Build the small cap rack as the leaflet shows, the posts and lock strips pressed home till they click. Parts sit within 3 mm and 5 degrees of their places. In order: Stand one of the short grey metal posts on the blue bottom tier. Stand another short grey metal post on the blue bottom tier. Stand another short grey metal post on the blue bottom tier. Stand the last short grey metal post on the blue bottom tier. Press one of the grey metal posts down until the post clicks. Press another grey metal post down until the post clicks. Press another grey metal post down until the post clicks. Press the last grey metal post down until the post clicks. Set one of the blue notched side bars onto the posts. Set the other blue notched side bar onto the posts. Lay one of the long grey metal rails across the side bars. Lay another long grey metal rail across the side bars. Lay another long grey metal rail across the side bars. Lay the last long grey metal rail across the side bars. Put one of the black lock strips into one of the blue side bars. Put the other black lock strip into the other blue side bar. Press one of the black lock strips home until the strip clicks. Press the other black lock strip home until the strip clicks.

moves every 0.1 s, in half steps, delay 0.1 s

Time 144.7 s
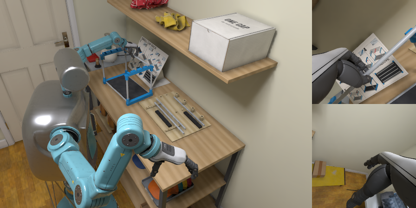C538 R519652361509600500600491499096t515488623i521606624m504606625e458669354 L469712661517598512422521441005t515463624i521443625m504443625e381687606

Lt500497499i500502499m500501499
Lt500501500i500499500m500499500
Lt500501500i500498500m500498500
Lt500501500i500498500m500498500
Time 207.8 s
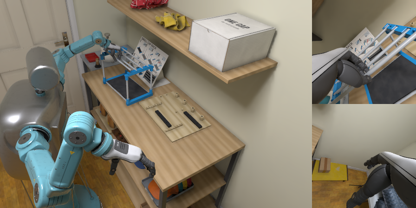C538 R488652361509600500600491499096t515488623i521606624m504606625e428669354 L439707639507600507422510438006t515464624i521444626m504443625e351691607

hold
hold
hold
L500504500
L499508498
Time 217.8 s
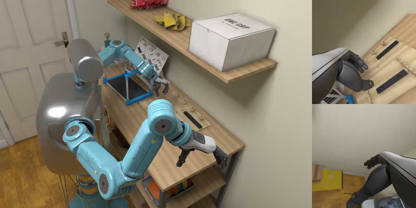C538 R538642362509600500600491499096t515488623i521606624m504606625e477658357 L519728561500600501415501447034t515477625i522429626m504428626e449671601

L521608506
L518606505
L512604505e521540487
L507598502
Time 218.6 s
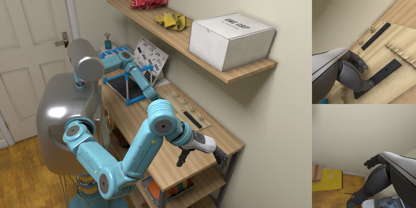C538 R538642362509600500600491499096t515488623i521606624m504606625e477658357 L524766562500600501414500448034t515477625i522429626m504428626e456687596

L500500500
L501500502498500501500
hold
hold
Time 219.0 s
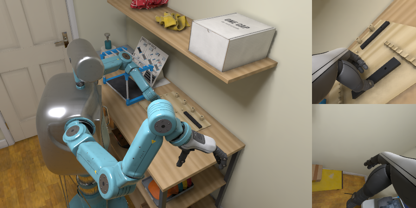C538 R538642362509600500600491499096t515488623i521606624m504606625e477659357 L524767562500600500414500448034t515477625i522429626m504428626e455687596

hold
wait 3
L500508500500502500500
L499518498
L497530499500502500500
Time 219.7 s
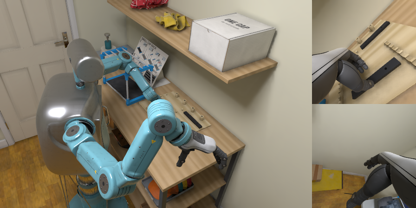C538 R538642362509600500600491499096t515488623i521606624m504606625e477659357 L524767562500600500414500449034t515477625i522429626m504428626e455687596

L498536501
L500530500
L500518500
L499508498
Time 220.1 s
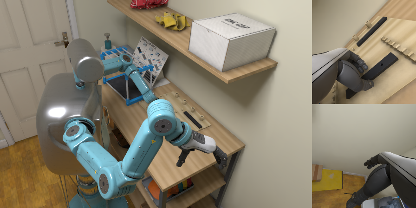C538 R538642362509600500600491499096t515488623i521606624m504606625e477659357 L523774562500600500414500449034t515477625i522429626m504428626e456691595

hold
hold
L500502500t500495500i500505500m501504500
Lt500492500i500507500m501506500
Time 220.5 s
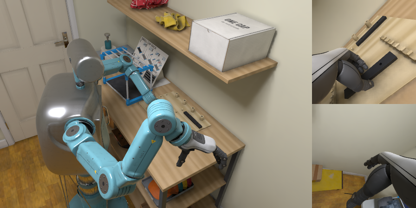C538 R538642362509600500600491499096t515488623i521606624m504606625e477659357 L523774561500600500414500449033t515477625i521429626m504429626e456691595

Li500507500m500506500
Lt500494499i500508499m500506499
Lt500497499i500508499m500506499
Lt501495499i500505499m500502500
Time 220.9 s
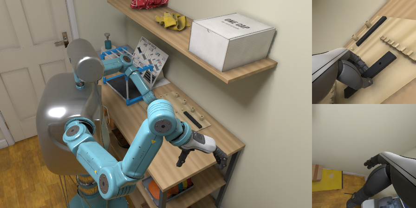C538 R538642362509600500600491499096t515488623i521606624m504606625e477659357 L524774561500600500414500449021t515472625i522436626m504436625e456691595

Lt501487497i499508498m500502499
Lt502479494i499511496m500504498
Lt502478492i499513495m500506497e504494499
L500494500i499514495m500507497
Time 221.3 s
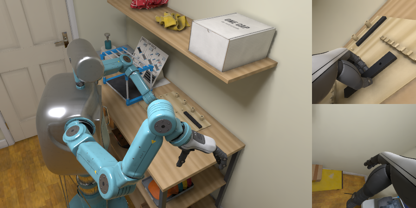C538 R538642362509600500600491499096t515488623i521606624m504606625e477659357 L523774561500600500414500450019t515469624i521436626m504435625e456691595

L500488500t503480493i499515495
L500482500
L500482500
L500488500
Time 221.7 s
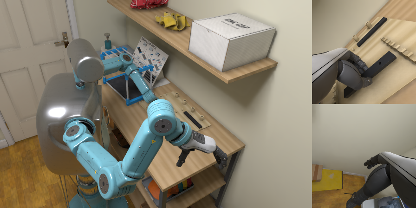C538 R538642362509600500600491499096t515488623i521606624m504606625e477659357 L523772561500600500414500449018t515469624i521436626m504435625e456689595

hold
hold
L501472502
L501442502500498500500
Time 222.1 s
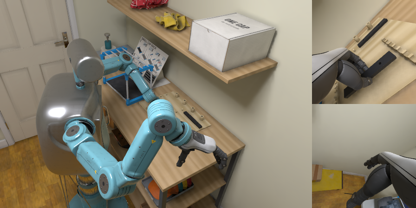C538 R538642362509600500600491499096t515488623i521606624m504606625e477659357 L523769562500600500414500450018t515469624i521436626m504435625e455688596

L499414503500496500500e488458514
L495400504500494500500e484452516
L492394509500492500500e480452515
L489392512500492500500e477454514
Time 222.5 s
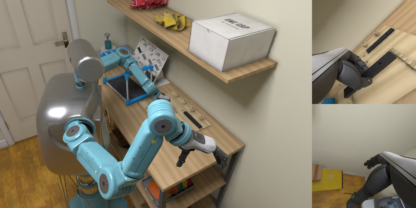C538 R538642362509600500600491499096t515488623i521606624m504606625e477658357 L523749563500600500416500446018t515469624i521436626m504436625e452679599

L485394518501492502500e473456515
L482396523501490502500e468460517
L478398530500488500500e466464513
L472402537500488500500
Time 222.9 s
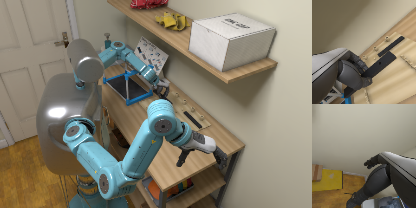C538 R538642362509600500600491499096t515488623i521606624m504606625e477659357 L519730566500600500419500441018t515469624i521436626m504436625e447672602

L465410547501486502500
L459418555501482502500
L455430567500480500500
L449442576500480500500
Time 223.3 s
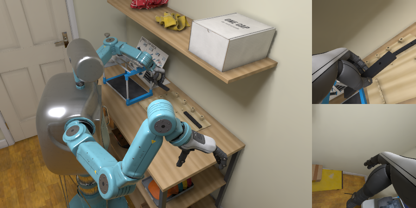C538 R538642362509600500600491499096t515488623i521606624m504606625e477659357 L510709579500600500428500431018t515469624i521436626m504436625e434667606

L447456583500478500500
L444468588501476502500
L446478591501474502500
L444486594500472500500t501480494
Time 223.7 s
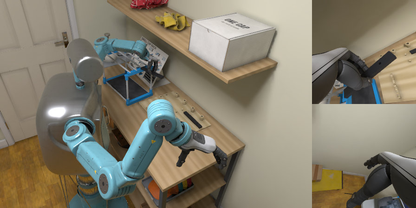C538 R538642362509600500600491499096t515488623i521606624m504606625e477658357 L499702597500600499441500420018t515469624i521436626m504436625e420670609

L444492594500472500500
L443498595503470501500
L444502592503470501500
L444504592500470500500
